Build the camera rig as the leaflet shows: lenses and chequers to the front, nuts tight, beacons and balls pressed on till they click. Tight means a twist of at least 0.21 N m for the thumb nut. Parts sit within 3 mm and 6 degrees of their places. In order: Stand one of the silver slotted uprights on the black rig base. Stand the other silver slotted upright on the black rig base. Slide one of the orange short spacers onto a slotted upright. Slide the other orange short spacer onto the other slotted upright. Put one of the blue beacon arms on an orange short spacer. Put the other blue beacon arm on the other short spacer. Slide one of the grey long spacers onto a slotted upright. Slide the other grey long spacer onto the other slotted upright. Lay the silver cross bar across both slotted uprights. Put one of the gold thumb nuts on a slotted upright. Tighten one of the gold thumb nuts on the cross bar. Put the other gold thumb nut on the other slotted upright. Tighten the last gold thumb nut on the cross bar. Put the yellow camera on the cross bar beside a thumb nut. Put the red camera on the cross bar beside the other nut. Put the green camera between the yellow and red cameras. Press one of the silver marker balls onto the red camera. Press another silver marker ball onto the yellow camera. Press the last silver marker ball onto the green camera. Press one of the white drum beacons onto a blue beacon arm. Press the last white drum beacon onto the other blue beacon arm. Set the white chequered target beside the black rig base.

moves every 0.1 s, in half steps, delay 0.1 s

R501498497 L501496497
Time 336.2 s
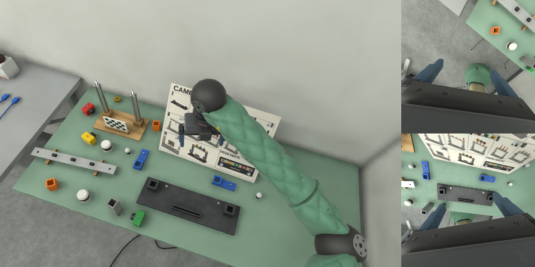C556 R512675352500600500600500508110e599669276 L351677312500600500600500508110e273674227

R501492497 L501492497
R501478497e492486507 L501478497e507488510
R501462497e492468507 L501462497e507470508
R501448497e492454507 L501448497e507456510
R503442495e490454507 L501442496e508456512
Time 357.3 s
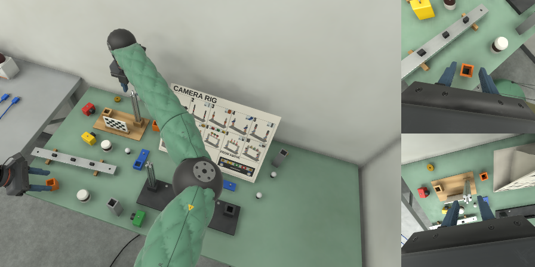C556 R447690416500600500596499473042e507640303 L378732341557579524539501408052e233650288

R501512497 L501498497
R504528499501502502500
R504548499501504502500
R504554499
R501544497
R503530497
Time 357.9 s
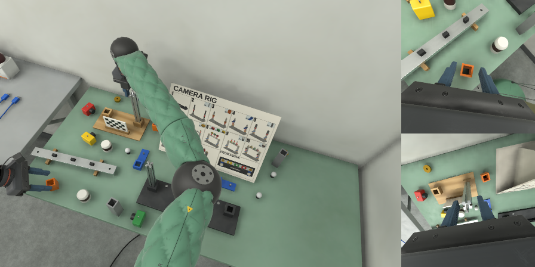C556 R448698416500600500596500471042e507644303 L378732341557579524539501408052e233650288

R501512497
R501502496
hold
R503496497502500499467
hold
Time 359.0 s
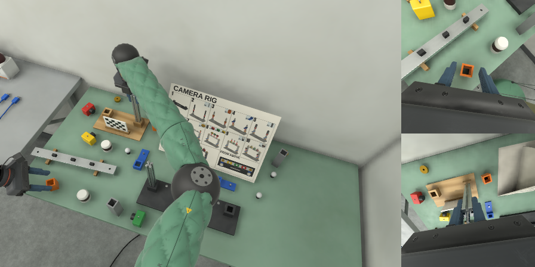C556 R448704416500600500596500471020e506646302 L378732341557579524539501408052e233650288

R501472497
R503452497
R504436492500502500500
R514422483500508500500
R526418471500514500500
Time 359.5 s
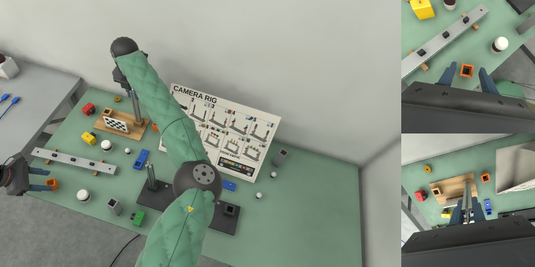C556 R448696416500600500596500471020e508642303 L378732341557578524539501408052e233650288

R543422455500522500500
R553428443500528500500e554488477
R562428437498534501500e561492468
R565434433498536501500
R564446432498534501500
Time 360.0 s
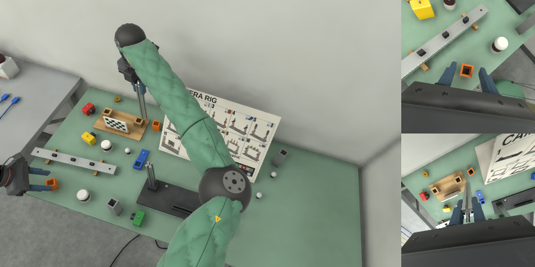C556 R457678407500600501589500455020e524636296 L378732341557578524539501408052e233650288

R568458428500534500500
R573476425500536500500
R576494422498536501500
R579510418499536503500
R579518418499536503500
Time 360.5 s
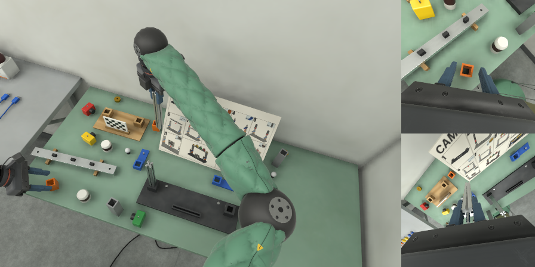C556 R474668389501600501571500429020e545635282 L378732341557578524539501408052e233650288

R577520419498536501500
R575520420498534501500
R577520419500534500500
R579520418500534500500
R577520419498536501500
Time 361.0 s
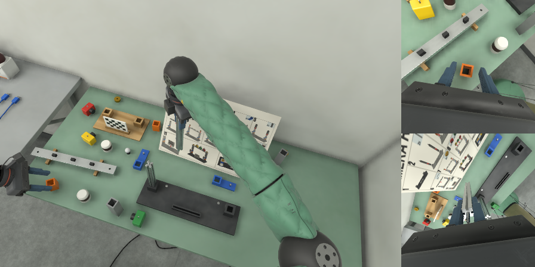C556 R496673367500600501542501409020e565640261 L378732341557579524539501408052e233650287

R576518422498536501500
R578520421500536500500
R576520422500534500500
R577518419500534500500
R577518419498534501500
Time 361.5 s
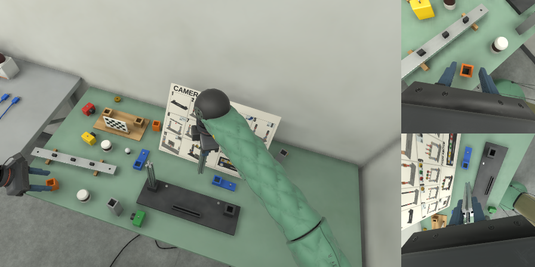C556 R516679347500600501512501401020e579643238 L378732341557579524539501408052e233650287

R577518419500534500500
R578520421500534500500
R571522427500532500500
R560524437498528501500
R544528453498522501500
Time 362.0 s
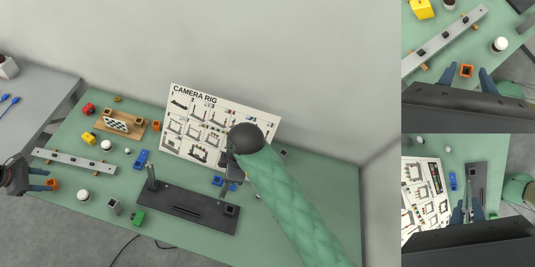C556 R536685327500600501482501402020e589644213 L378732341557579524539501408052e233650287

R528526468500514500500
R512520484
R505510494
R499504498
hold
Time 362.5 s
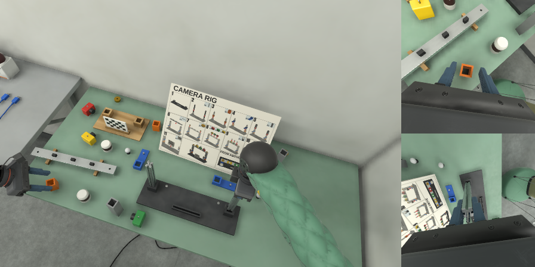C556 R543691320500600500471500404020e591644203 L378732341557579524539501408052e233650288

hold
hold
R499496498
hold
R496496501
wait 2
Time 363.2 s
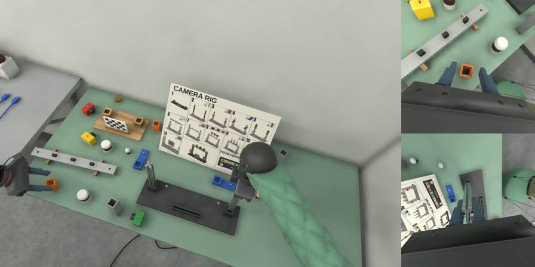C556 R543692320500600500471500404020e591645203 L378732341557579524539501408052e233650288

hold
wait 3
R499500496
R503502495
R503504495
R503506495
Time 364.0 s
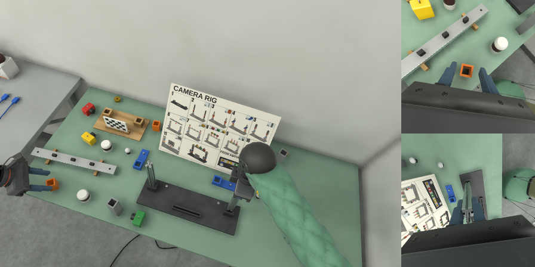C556 R542692320500600500471500404020e591645203 L378732341557579524539501408052e233650288

R499508496
R499508498
R499508498
R499508498
hold
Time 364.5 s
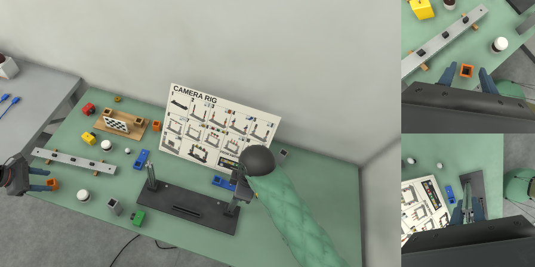C556 R543695320500600500471500404020e591646203 L378732341557579524539501408052e233650288

R499498498
hold
hold
R499514498 L497508497
R499532498 L496522495497502499500
R499536498 L496534495
